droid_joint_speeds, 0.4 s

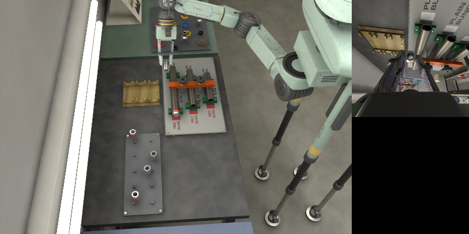R joints 77 91 -73 76 -61 102 -87, 698 -260 116, 6 53 -85, -99 -4 -10, 28. Torso joints 619. Base. Camera 717 838 1165, -3 -60 -80, -100 6 -1

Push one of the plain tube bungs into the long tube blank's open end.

[-0.10, -0.02, -0.29, -0.97, 0.35, 0.37, -0.59, 1.00, 0.005, 0.000, 0.000, 0.000]
